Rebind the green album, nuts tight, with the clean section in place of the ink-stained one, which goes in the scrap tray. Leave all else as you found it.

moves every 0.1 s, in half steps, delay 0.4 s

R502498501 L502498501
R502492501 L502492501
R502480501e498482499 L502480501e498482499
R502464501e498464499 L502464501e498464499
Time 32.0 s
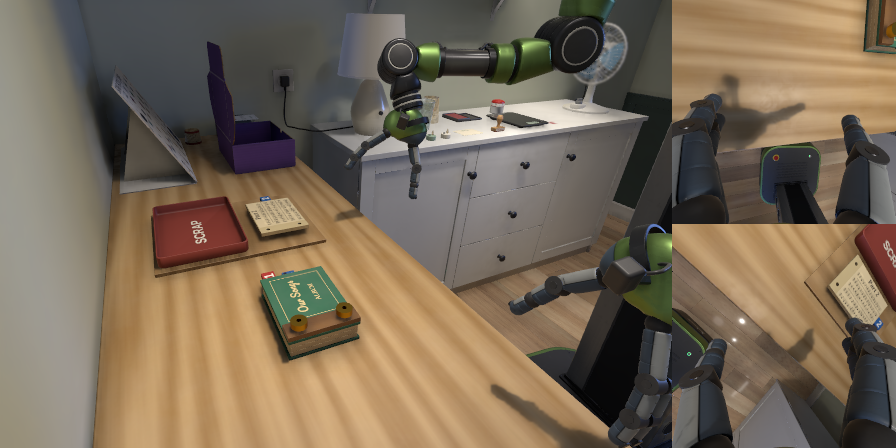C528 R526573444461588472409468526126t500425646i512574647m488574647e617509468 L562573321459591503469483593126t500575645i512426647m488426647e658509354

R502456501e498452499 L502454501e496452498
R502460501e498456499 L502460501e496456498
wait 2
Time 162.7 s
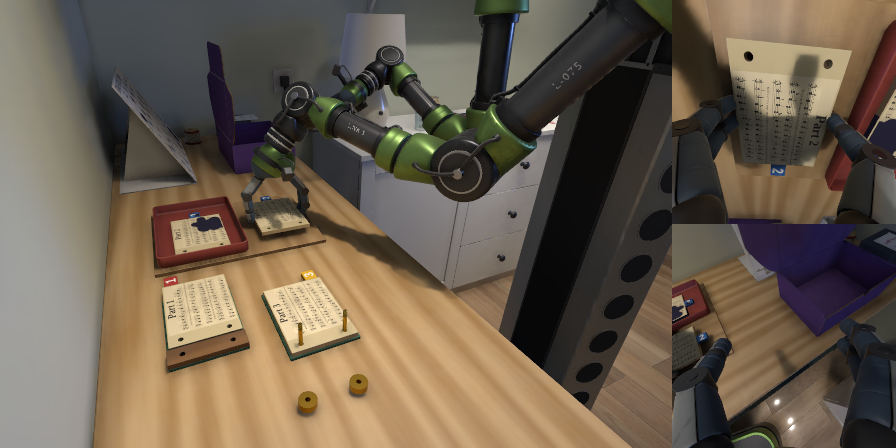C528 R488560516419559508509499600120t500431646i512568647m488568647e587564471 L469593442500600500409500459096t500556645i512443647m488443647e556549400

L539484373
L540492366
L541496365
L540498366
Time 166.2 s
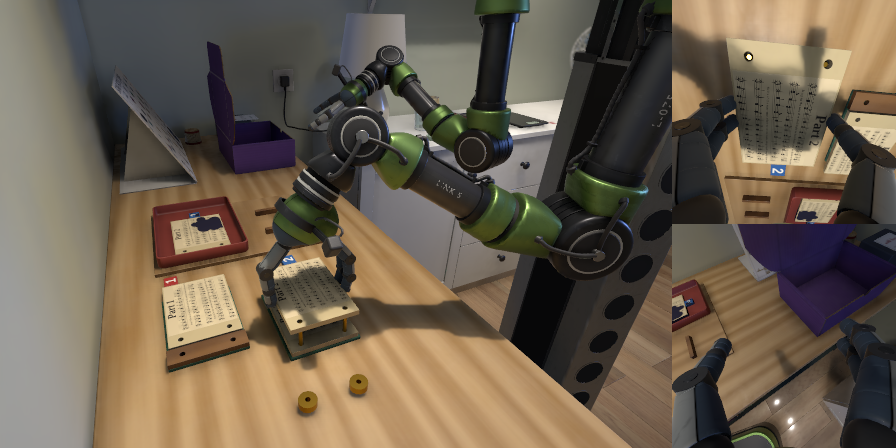C528 R488560516419559508509499600120t500431646i512568647m488568647e587564471 L492588366500600501409500458096t500556645i512443647m488443647e588564370

hold
hold
hold
hold
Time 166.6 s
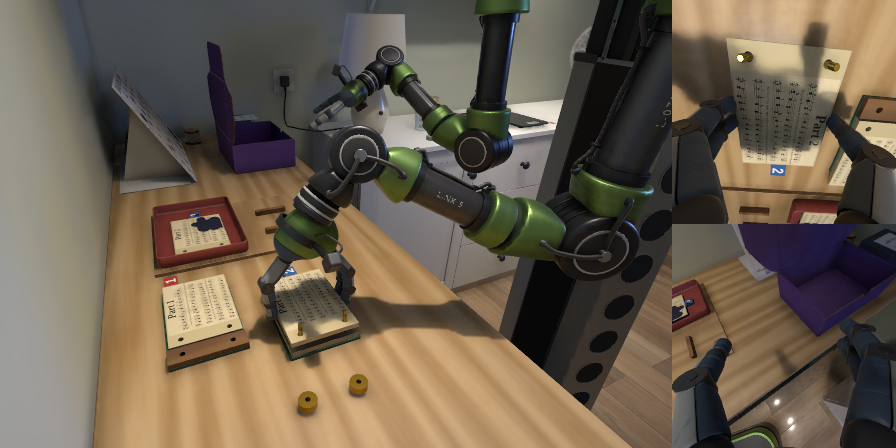C528 R488560516419559508509499600120t500431646i512568647m488568647e587564471 L492594367500600501409500458096t500556645i512443647m488443647e590565370

L500502500t500489501i500510501m500509501
Lt500499500i500500501m500500501
Lt500502500i500498500m500498500
L503500499t500503500i500498500m500498500
Lt500504500i500497500m500497500
Lt500509500i500493500m500492500
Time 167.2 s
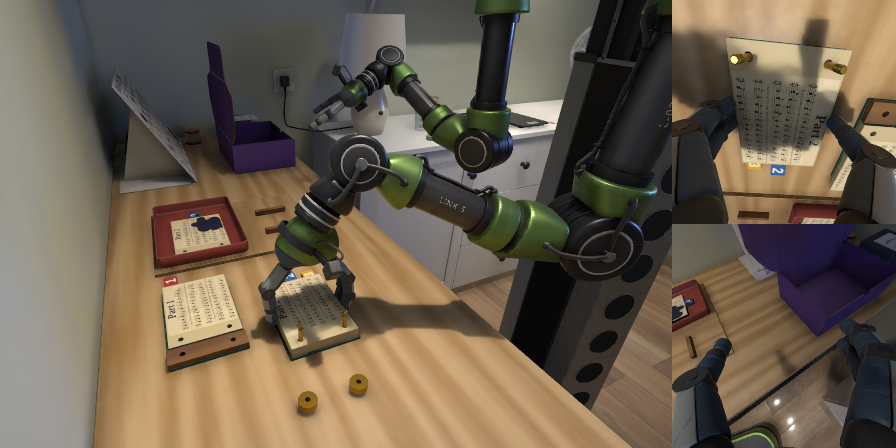C528 R488560516419559508509499600120t500431646i512568647m488568647e587564471 L492596367499600501409500458097t500556645i512442647m488442647e591565370

Lt500516500i500487500m500487500
Li500488500m500489500
hold
Lm500498500
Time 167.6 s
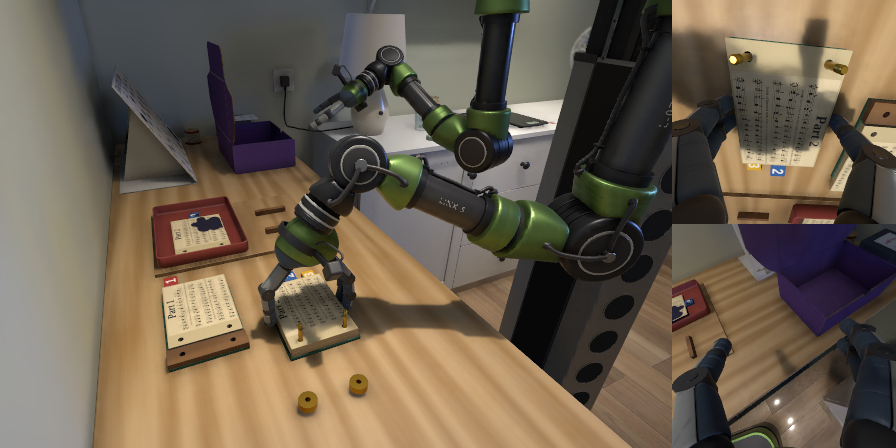C528 R488560516419559508509499600120t500431646i512568647m488568647e587564471 L492596367499600501409500458104t500560645i512439647m488439647e591565370

hold
L500498500
L500482500
L500454500
L484434501
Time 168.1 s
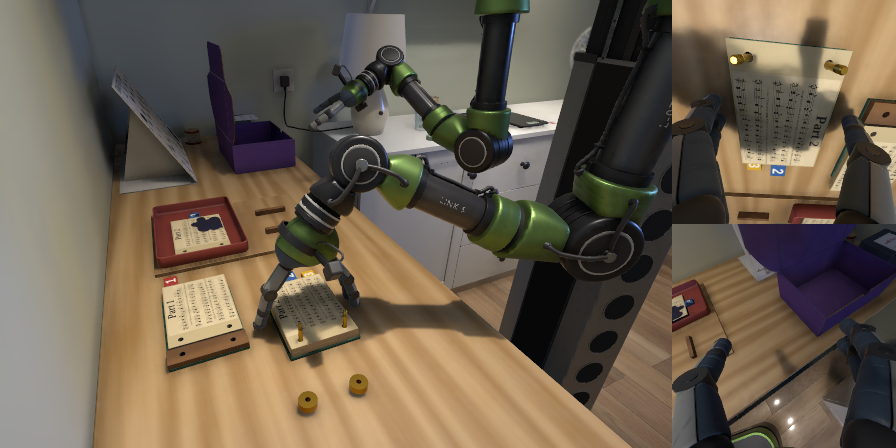C528 R488560516419559508509499600120t500431646i512568647m488568647e587564471 L492596366499600501409499458126t500575645i512426647m488426647e591565370

L455430501
L421446503
L395468502499500497500
L379484503
L370494504
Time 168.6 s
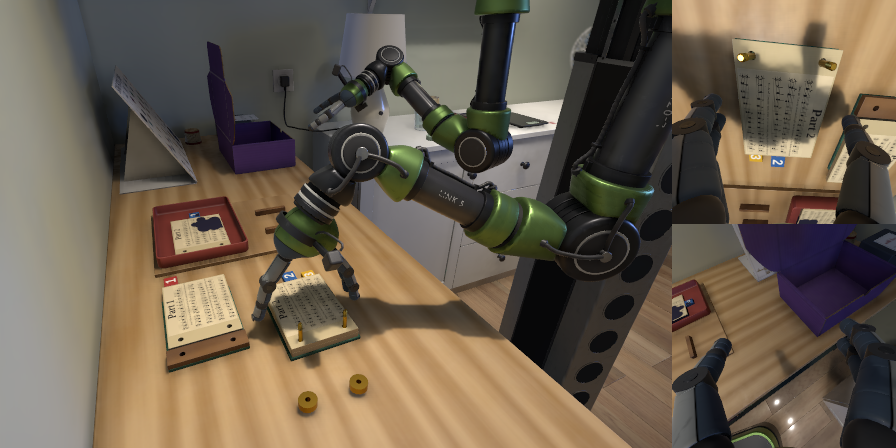C528 R488560516419559508509499600120t500431646i512568647m488568647e587564471 L491591367499600501409499458126t500575645i512426647m488426647e589564370

L372504504
L377518502
L397534503
L424546502
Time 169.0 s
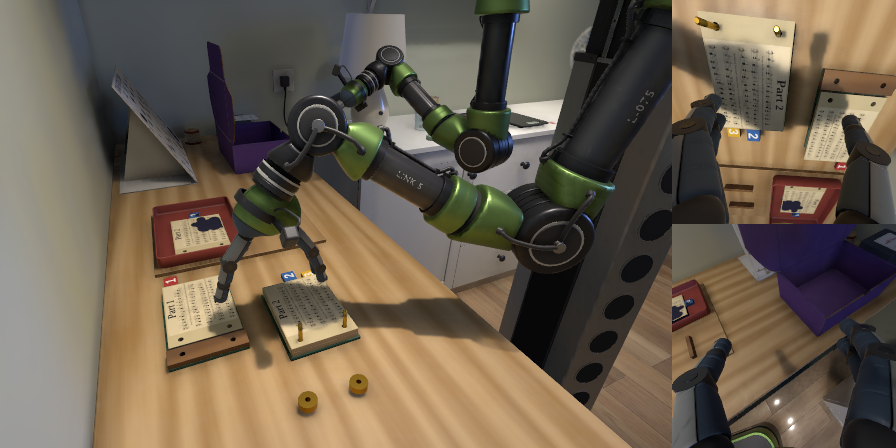C528 R488560516419559508509499600120t500431646i512568647m488568647e587564471 L476584367500600501409500458126t500575645i512426647m488426647e572561371

L455542501
L480528500
L494512499
hold
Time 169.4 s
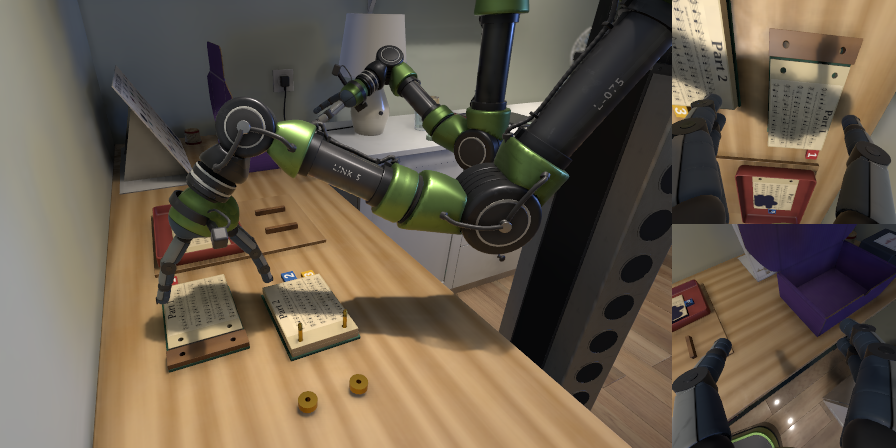C528 R488560516419559508509499600120t500431646i512568647m488568647e587564471 L455587368501600501409501458126t500575645i512426647m488426647e554554372

hold
hold
hold
hold
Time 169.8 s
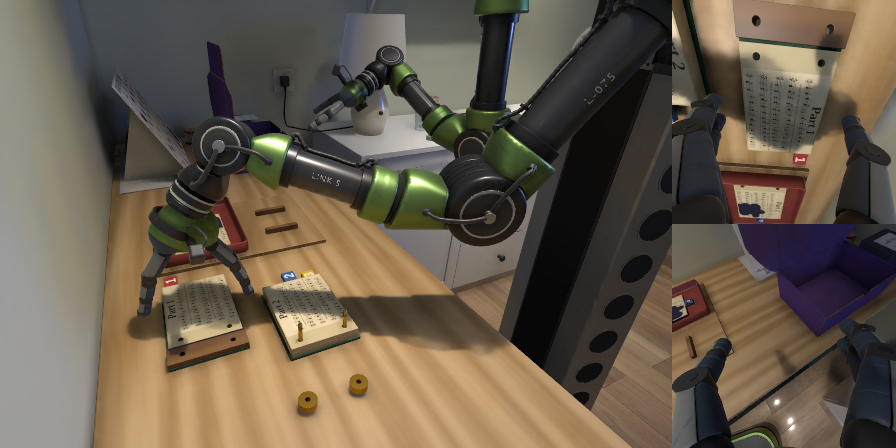C528 R488560516419559508509499600120t500431646i512568647m488568647e587564471 L449592368500600501409500458126t500575645i512426647m488426647e550552372

L503520499t500491500i500509500m500508500
L502538501498502499500t500487500i500512500m500512500
L504538502t500488500i500511500
Lt500489499i500510499m500510499
L503506499499500502500t500488500i500511500m500510500
Lt500489500i500511500m500511500
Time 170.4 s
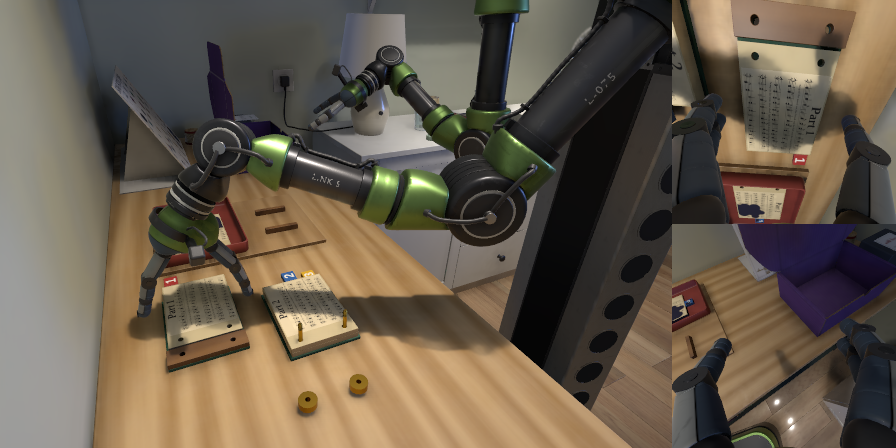C528 R488560516419559508509499600120t500431646i512568647m488568647e587564471 L449593368500600501409500458126t500574645i512427647m488428647e551552372

Lt500496501i500501501m500501501
Lt500494501i500503501m500503501
Lt500493502i500504501m500504501
Lt500490501i500509501m500509501
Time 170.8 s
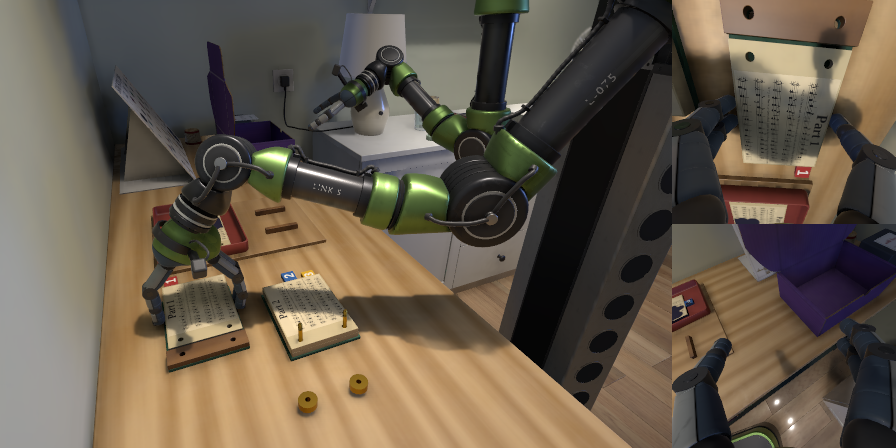C528 R488560516419559508509499600120t500431646i512568647m488568647e587564471 L450598368500600500409500459100t500559645i512442647m488442647e551552372

Lt500489501i500510501m500510501
Lt500488501i500511501m500511501
Lt500487501i500511501
L502498501i500512501m500512501
L502484501t500485501i500513501
L503470499
L504452500t500483501i500514501m500514501
L513444500
